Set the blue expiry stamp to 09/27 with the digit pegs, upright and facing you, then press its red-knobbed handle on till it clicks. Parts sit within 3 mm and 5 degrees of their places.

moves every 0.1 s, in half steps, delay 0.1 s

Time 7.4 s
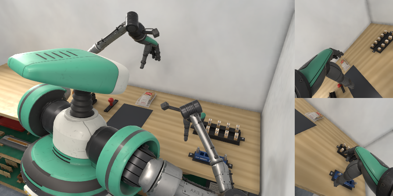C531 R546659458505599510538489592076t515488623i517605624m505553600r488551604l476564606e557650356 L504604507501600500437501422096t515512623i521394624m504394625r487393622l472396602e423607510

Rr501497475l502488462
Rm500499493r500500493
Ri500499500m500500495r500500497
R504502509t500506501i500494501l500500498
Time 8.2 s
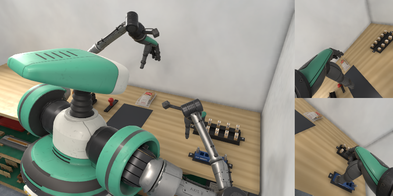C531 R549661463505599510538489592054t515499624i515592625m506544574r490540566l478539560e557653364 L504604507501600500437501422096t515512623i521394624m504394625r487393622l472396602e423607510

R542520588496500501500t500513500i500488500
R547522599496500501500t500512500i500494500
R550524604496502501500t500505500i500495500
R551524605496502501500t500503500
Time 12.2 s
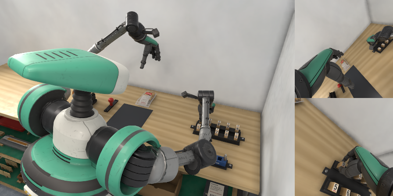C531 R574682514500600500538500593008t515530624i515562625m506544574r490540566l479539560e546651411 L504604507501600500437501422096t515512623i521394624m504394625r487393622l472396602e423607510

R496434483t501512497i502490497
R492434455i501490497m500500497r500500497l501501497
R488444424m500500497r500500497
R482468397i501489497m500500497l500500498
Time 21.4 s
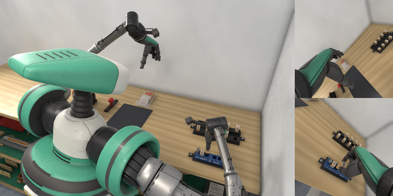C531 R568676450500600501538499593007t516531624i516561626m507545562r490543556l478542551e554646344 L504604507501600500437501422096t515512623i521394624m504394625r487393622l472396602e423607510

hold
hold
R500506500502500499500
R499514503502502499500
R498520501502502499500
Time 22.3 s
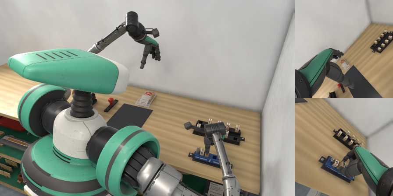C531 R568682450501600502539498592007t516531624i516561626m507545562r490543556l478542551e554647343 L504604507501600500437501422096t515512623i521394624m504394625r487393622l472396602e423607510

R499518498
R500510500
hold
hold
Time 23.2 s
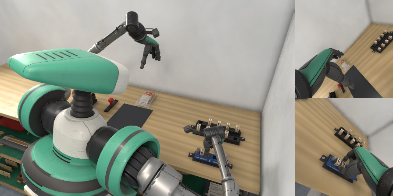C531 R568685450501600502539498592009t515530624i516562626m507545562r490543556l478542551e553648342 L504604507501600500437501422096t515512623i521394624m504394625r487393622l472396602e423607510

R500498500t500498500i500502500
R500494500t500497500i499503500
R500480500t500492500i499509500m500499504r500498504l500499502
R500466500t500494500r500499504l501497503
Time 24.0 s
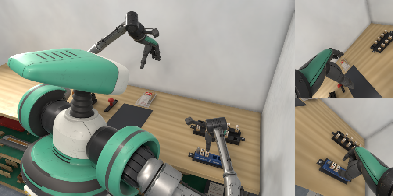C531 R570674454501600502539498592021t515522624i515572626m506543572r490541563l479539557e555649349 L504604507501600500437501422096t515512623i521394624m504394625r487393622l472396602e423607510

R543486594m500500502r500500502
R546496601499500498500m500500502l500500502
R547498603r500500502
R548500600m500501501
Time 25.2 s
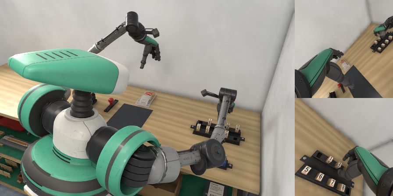C531 R594678504500600500538500592021t515522624i515572625m506544574r490540566l478539559e550646408 L504604507501600500437501422096t515512623i521394624m504394625r487393622l472396602e423607510

R506540506
R503532501
R500516500
hold
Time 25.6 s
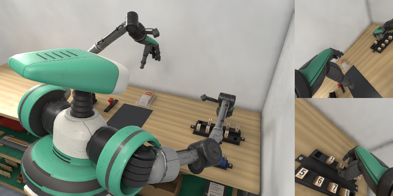C531 R595684505501600500539500592021t515522624i515572625m506544574r490540566l478539559e549648408 L504604507501600500437501422096t515512623i521394624m504394625r487393622l472396602e423607510

hold
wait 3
R498502497t500505500i500496500
R497504495498498501500
Rt500505500
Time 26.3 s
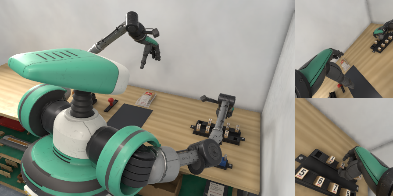C531 R595685505501600500539499592018t515524624i515570625m506544574r490540566l478539559e549649408 L504604507501600500437501422096t515512623i521394624m504394625r487393622l472396602e423607510

R499500498500500500500t500504500i500496500
Rt500504500i500496500
Rt500504500i500496500
Rt500504500i500496500
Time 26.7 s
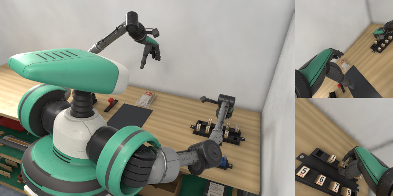C531 R595685505501600500538500592011t515529624i515566625m506544574r490540566l478539559e549649407 L504604507501600500437501422096t515512623i521394624m504394625r487393622l472396602e423607510

R500496500t499504500i500496500
R500484500t499502500i500496500
R500468500t500503499i500497499e509484499
R497446495t501507498i501493498m500500497r500501498l501500499
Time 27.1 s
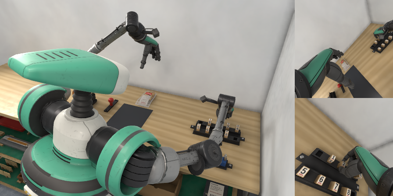C531 R595684505501600500538500592008t515531625i515563626m506544574r490540566l478539559e550648407 L504604507501600500437501422096t515512623i521394624m504394625r487393622l472396602e423607510

R494434484t502512496i502490496r500500497l501500497
R484434458m500500497
R476446427t501512497i501489497m500500497r500500497
R469468403t501511497i501489497m500500497r500500497l500500498
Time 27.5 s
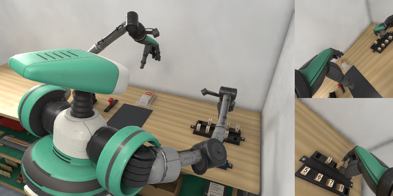C531 R593672499501600500538499592006t515533624i516563625m506544571r490540563l479539556e554647399 L504604508501600500437501422096t515512623i521394624m504394625r487393622l472396602e423607510

R466484391m500500497l500500498
R464498385m500500497r500500497l500501498
R462500386498498504500
R463500390m500500497r500501497l500501498e507498385
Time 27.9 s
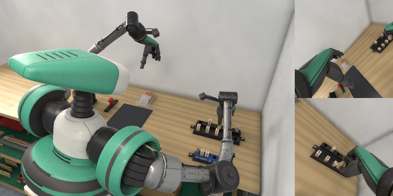C531 R587668481502600501539499592006t515533624i515563625m507544568r490540561l479540554e557652382 L504604507501600500437501422096t515512623i521394624m504394625r487393622l472396602e423607510

R466500398
R471502406m500500497r500501498l500501498
R472504415
R476510427
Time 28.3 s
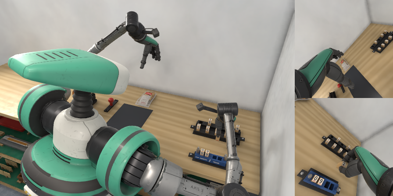C531 R580668460502600500538499592006t515533624i515563625m507544565r490541558l478541552e557650360 L504604507501600500437501422096t515512623i521394624m504394625r487393622l472396602e423607510

R481516438m500501499r499501499l500501499
R487526456
R491532472
R495532489r500502499
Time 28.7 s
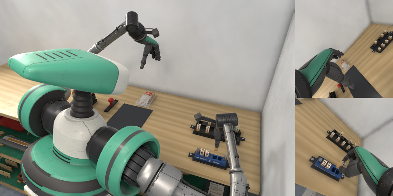C531 R575672447501600500538499593006t515533624i515563625m507545563r490542556l478542551e555643342 L504604507501600500437501422096t515512623i521394624m504394625r487393622l472396602e423607510

R499526496
R500514500
hold
R500500500
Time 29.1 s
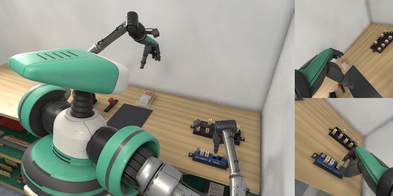C531 R575676447501600500538500593006t515533624i515563625m507545563r490543556l478542551e554643341 L504604507501600500437501422096t515512623i521394624m504394625r487393622l472396602e423607510

hold
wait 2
R500506500502502499500
R500512500503502498500
R500518500
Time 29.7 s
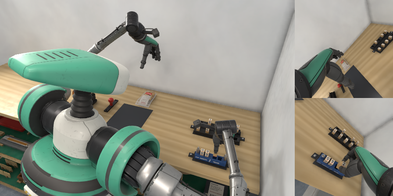C531 R575677447501600500538499592006t515533624i515563625m507545563r490543556l478542551e554643341 L504604507501600500437501422096t515512623i521394624m504394625r487393622l472396602e423607510

R498520501
R498524501
R500526500
R499524498
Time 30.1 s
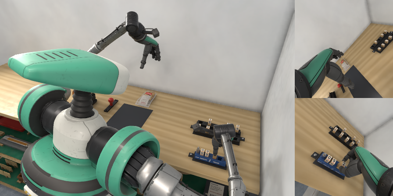C531 R575682447502600501539498592006t515533624i515563625m507545563r490543556l478542551e553644340 L504604507501600500437501422096t515512623i521394624m504394625r487393622l472396602e423607510

R499518498
R500510500
hold
hold
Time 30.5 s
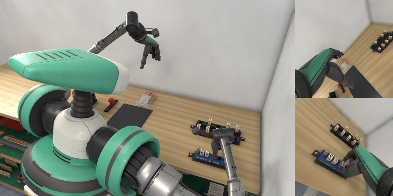C531 R575685447502600501539498592006t515533624i515563625m507545563r490543556l478542551e553645340 L504604507501600500437501422096t515512623i521394624m504394625r487393622l472396602e423607510

hold
Rt501505499i501494499
R500500500t500501500i500499500
Rt500499500i500501500
Rt500499500i500502500
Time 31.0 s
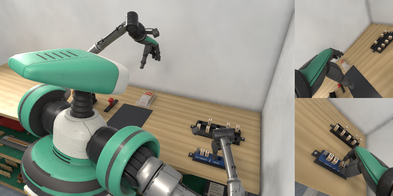C531 R575685447502600501539498592009t515531625i515564625m507545563r490543556l478542551e553645340 L504604507501600500437501422096t515512623i521394624m504394625r487393622l472396602e423607510

R499498498t500498500i500502500
R499494498t500497500i500503500
R500480500t500492500i500507500m500498503r500498504l501498502
R501464502i500505500m500499506r500499503l500499503
R503448512r500498507l501498506
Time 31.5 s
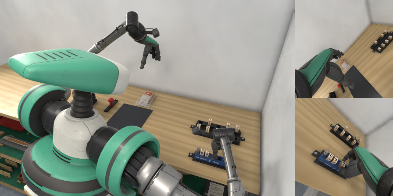C531 R575683447502600501539498592016t515526625i515569626m507544565r490542558l478541552e553644340 L504604507501600500437501422096t515512623i521394624m504394625r487393622l472396602e423607510

R508440526i500501500m500500506r500500504l500499503
R517454558m500500506r500500504l501498503
R526474589r500500502l500499503
R530492610r500500502
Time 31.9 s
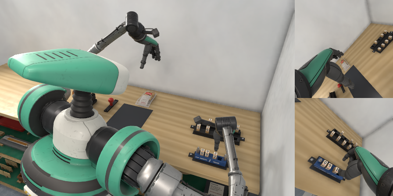C531 R578673454501600501539498592020t515523624i515571626m507543572r490542563l479539556e556651355 L504604507501600500437501422096t515512623i521394624m504394625r487393622l472396602e423607510

R533498615r500500502
R530502610499500498500r500499501l500500501
R529506601499500498500r500499501
R525518584r500499501
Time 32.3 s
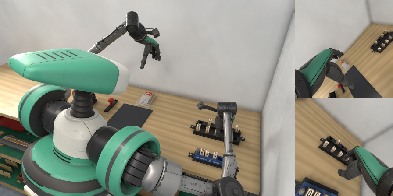C531 R584673476500600500538500592020t515523624i515571626m507544574r490541565l478539559e556654380 L504604507501600500437501422096t515512623i521394624m504394625r487393622l472396602e423607510

R522530569
R514540546
R508546526
R504542509
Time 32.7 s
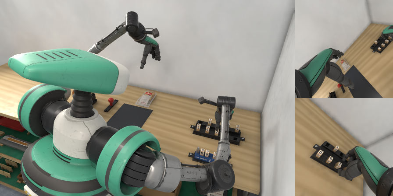C531 R588678488500600499538500592020t515523624i515571626m507544574r490540566l478539559e555654389 L504604507501600500437501422096t515512623i521394624m504394625r487393622l472396602e423607510

R503534501
hold
R499508498
hold
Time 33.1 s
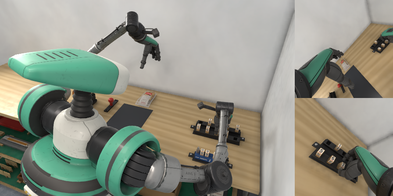C531 R588685489501600500538500592020t515523624i515571626m507544574r490540566l478539559e553657389 L504604507501600500437501422096t515512623i521394624m504394625r487393622l472396602e423607510

R500500500
hold
Rt500505500i500494500
R501502497
R501504497t500505500i500494500
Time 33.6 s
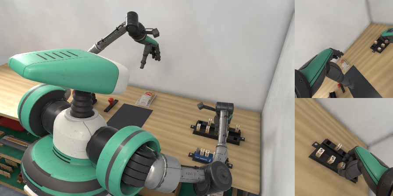C531 R588685489501600500538499592015t515526624i515567626m507544574r490540566l478539559e553657389 L504604507501600500437501422096t515512623i521394624m504394625r487393622l472396602e423607510

Rt500505500i500494500
Ri500494500
Rt499504500i500494500
Rt499500500i500498500
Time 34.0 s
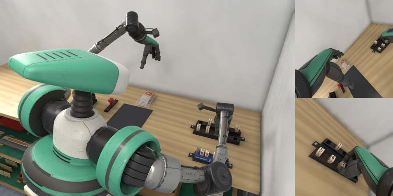C531 R589685489501600500538499592009t515529625i515562626m507544574r490540566l478539559e553657389 L504604507501600500437501422096t515512623i521394624m504394625r487393622l472396602e423607510

R500502500t500505498i501494498r500500499
R500494500t501510497i501491497m500500497r500500497l501501498
R500480500t502513496i502489496
R501458497m500500497r500500497l501501497e511482498
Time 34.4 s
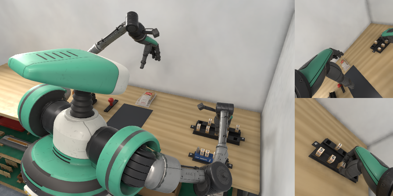C531 R589685489501600500538500592007t515530624i515561626m507544572r490540564l479539558e553657389 L504604507501600500437501422096t515512623i521394624m504394625r487393622l472396602e423607510

R500440493i502489496m500500497r500500497e512476497
R495434474m500500497l500500498e514478481
R490434449m500500497r500500497l500500498
R487452420
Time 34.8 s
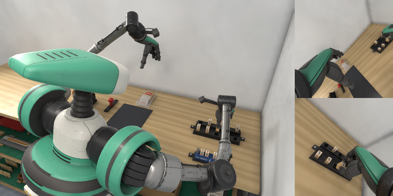C531 R588672484501600500538499592007t515531624i516561625m507544568r490540561l479540555e556652385 L504604507501600500437501422096t515512623i521394624m504394625r487393622l472396602e423607510

R485474399501500502500m500500497r500501497l500501498
R483492391
R483498396m500500497r500501498l500501498
R484498405
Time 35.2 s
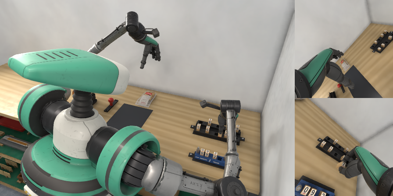C531 R584668464502600502539498592007t515531624i516560625m507544565r490541558l478541553e557652364 L504604507501600500437501422096t515512623i521394624m504394625r487393622l472396602e423607510

R485502413m500501497r499501498l500501498
R488508424
R490514435
R491522451
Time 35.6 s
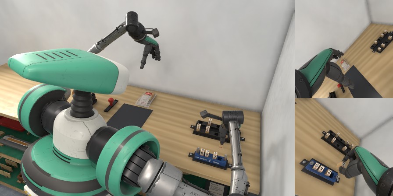C531 R582669450502600501538498592007t515531624i516561625m507545563r490542556l478542551e556648350 L504604507501600500437501422096t515512623i521394624m504394625r487393622l472396602e423607510

R493530468
R496532483
R498528494
R501518497
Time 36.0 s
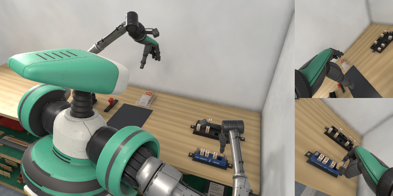C531 R581675445501600501538499592007t515531624i516561625m507545563r490542556l478542551e554642340 L504604507501600500437501422096t515512623i521394624m504394625r487393622l472396602e423607510

hold
hold
hold
R496506501
R494512502502500499500
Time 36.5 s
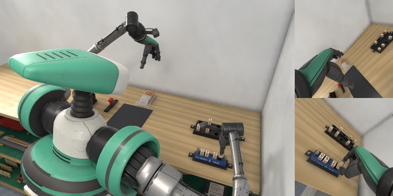C531 R581676444501600501538499592007t515531624i516561625m507545563r490542556l478542551e554642340 L504604507501600500437501422096t515512623i521394624m504394625r487393622l472396602e423607510

R496520501
R500520500
R500524500
R500524500
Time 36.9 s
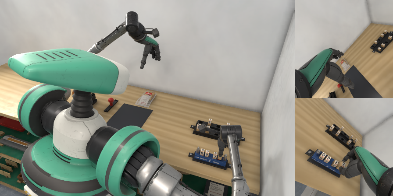C531 R580680445502600502538498592007t515531624i516561625m507545563r490542556l478542551e553643339 L504604507501600500437501422096t515512623i521394624m504394625r487393622l472396602e423607510

R497528499
R499520498
R499512498
hold
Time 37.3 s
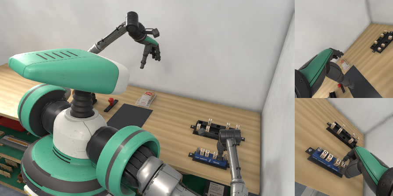C531 R580685445502600502538498592007t516531624i516561625m507545563r490542556l478542551e553644339 L504604507501600500437501422096t515512623i521394624m504394625r487393622l472396602e423607510

hold
hold
Rt501506499i501494499 L491510508e483498504
Rt500499500i500499500 L479520516500498500500e462498508
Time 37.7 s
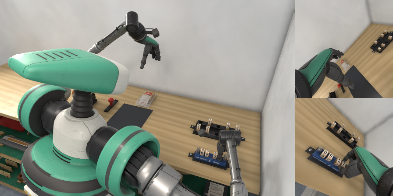C531 R580685445502600502538498592007t516531624i516561625m507545563r490542556l478542551e553644339 L504604507501600500437501422096t515512623i521394624m504394625r487393622l472396602e422607510

R498500501i500501500 L466532528500496500500e436498512
R498498501t500498500i500501500 L457542536500496500500e423498511
Rt500498500i500502500 L447554547500494500500e413510510
R500494500t500497500i500502500 L441562552500492500500e412526508
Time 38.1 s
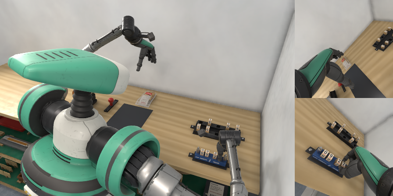C531 R580685445502600502538498592010t515529624i516563626m507545563r490542556l478542551e552644339 L498610512501600501439501421096t515512623i521394624m504394625r487393622l472396602e412607512

R500482500t500494500i500508499m500499504r500500503l501498502 L435568558502490499500
R500466500m500499506r500499503l500499503 L433570559502490499500
R500448500r500498507l501498506 L431572558502490499500
R504434502m499500506l500500504 L431570558502490499500
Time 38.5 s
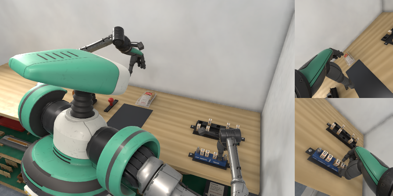C531 R580681445502600502538498592019t515524624i516570625m507544567r490541559l478541553e553643339 L485625525502600502444502417096t515512623i521394624m504394625r487393622l472396602e391616513

R515420512t500499500m499500506r500500504l500500502 L433570559500488500500
R526414521499500498500r500501503l500500502 L433570559500488500500
R540412531r500500502 L433572559502488499500
R550412539m500500501r500500502 L432572560502490499500
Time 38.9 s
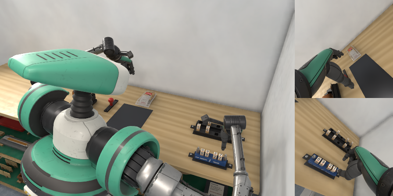C531 R584665447502600502538498592020t515523624i516572625m506544573r490541564l478540557e556645348 L471639537502600503451503413096t515512623i521394624m504394625r487393622l472396602e375622508

R555414543l501500501 L432572560502490499500
R556414544r500500501 L433572559502490499500
R558414543 L436572555502490499500
R557414542501502497500l500499501 L442570551502492499500
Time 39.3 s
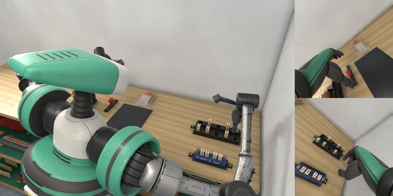C531 R595648456502600501538498592020t515523624i516572625m506544574r490540566l479540559e561643368 L458654550502600504457504410096t515512623i521394624m504394625r487393622l472396602e364625502

R554418541 L453566541502494499500
R552424538 L465562531500496500500
R547434534 L479552519
R541444528 L488542508
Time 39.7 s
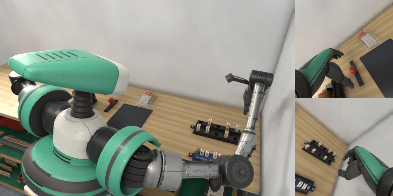C531 R605632463501600501538498592020t515523624i516572625m506544574r490540566l478539560e562632384 L449667558502600504461505408096t515512623i521394624m504394625r487393622l472396602e359626499

R532456522 L496524501
R524466515
R514482507
L500498500
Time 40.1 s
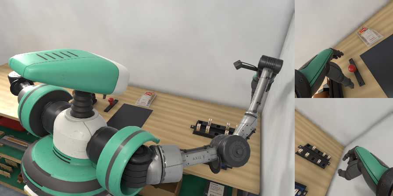C531 R611624467501600501538498592020t515523624i516572625m506544574r490540566l478539560e561626391 L448672558502600504461505408096t515512623i521394624m504394625r487393622l472396602e358626498

hold
hold
hold
hold
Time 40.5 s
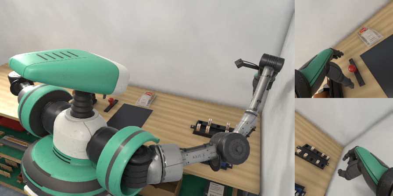C531 R611624468502600502539498592020t515523624i516572625m506544574r490540566l478539560e561625391 L448671558502600504461505408096t515512623i521394624m504394625r487393622l472396602e359626498

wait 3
L500506500t500495501i500505501m500506500r500506500l500504502
L501516502t500489501i500511501m500511500r500511500l500508504
L502526503t500489501i500512501m500512500r500512500l500508504
L504532502503500501500t500488500i500512500m500512500r500512500
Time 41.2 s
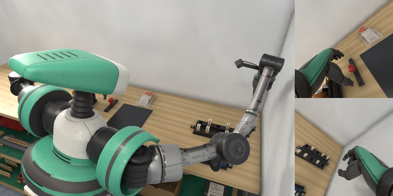C531 R611624468502600502539498592020t515523624i516572625m506544574r490540566l478539560e561625391 L449674559502600504461505408083t515502624i521405626m504404625r488403622l472402606e359627499

L502538503t500488500i500511500m500512500r500512500l501506503
L501542502t500488500i500511500m500512500r500512500l501509503
L501540502t500487500i500511500m500512500r500512500l500514502
L500540500t500495500i500502500m500501500r500505500l500510501
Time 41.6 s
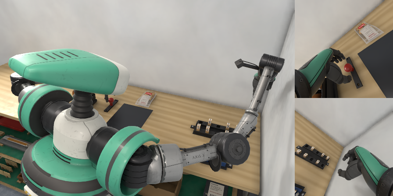C531 R611624468502600502539498592020t515523624i516572625m506544574r490540566l478539560e561625391 L449682559502600505461506408055t515489624i521418626m504418625r488418622l473413609e360628499

L500536500t501479497i500510499m500505499r500505500l500507500
L500532500t500499500i500504500m500504500r500503500l500501500
L500524500t500499500i500504500m500505500r500504500l500504500
L500516500t500498500i500503500m500501500l500503500
